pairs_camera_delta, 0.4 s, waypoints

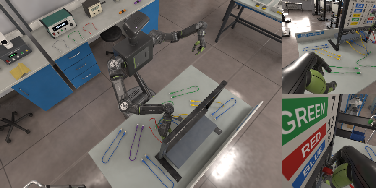R 194 313 1099, 38 76 53, -70 61 -36, 8, tips 15 31 124, 16 63 126, 6 44 73, -10 40 65, -21 39 59. L 466 -360 1367, -49 71 51, -56 -70 44, 14, tips 15 -27 124, 15 -67 126, 6 -43 74, -10 -41 66, -22 -40 59. Base. Camera 1322, -6 -49 -87

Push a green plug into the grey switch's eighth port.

R: position x=-15 y=-23 z=-11 rotation rx=-0.3 ry=+1.1 rz=-0.1 grip=+6 thumb thumb_x=+0 thumb_y=-4 thumb_z=+0 index index_x=-1 index_y=+4 index_z=-1 middle middle_x=+0 middle_y=+0 middle_z=+1 ring ring_x=+0 ring_y=+0 ring_z=+1 little little_x=+0 little_y=+0 little_z=+1 | L: position x=+0 y=+0 z=+0 grip=+1 thumb thumb_x=+0 thumb_y=+0 thumb_z=+0 index index_x=+0 index_y=+0 index_z=+0 middle middle_x=+0 middle_y=+0 middle_z=+0 ring ring_x=+0 ring_y=+0 ring_z=+0 little little_x=+0 little_y=+0 little_z=+0 | base forward=+0 left=+0 turn_left=+0.0
